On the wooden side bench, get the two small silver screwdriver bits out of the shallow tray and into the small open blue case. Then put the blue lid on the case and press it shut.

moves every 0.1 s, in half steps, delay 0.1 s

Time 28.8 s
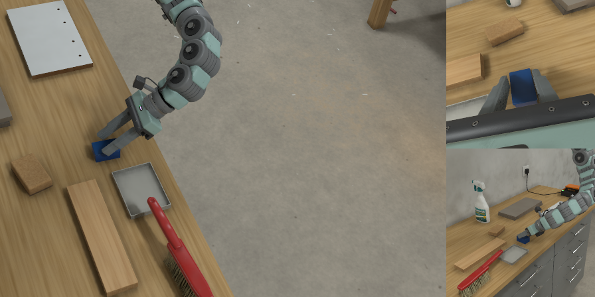C548 R459816523426563475467499594048e502760595

hold
hold
hold
R501490501
R508478503500500500536e514488509
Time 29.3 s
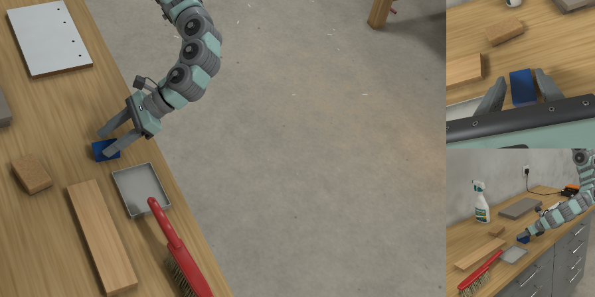C548 R459816523426563475467499594054e502760595

R521462508e524480513
R534448512
R545444515
R550452516
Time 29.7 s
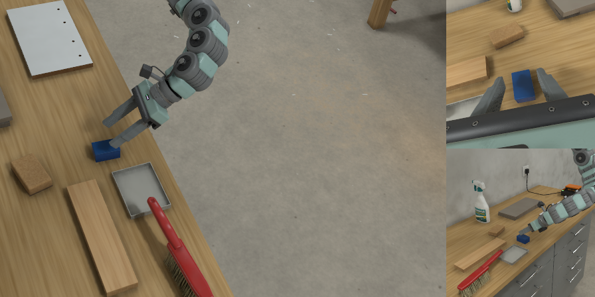C548 R464807526427563474466499594064e506757598

R542466513
R525478509e525482506
R513490505e518486505
hold
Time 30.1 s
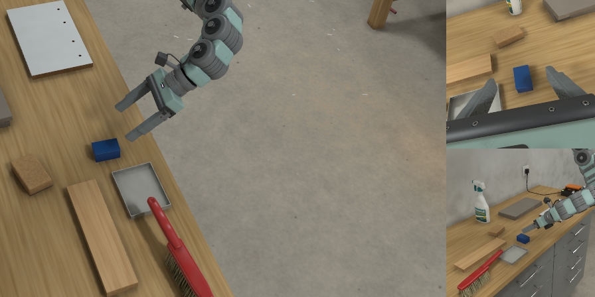C548 R472801528427563474466499594090e512752600

hold
hold
hold
hold
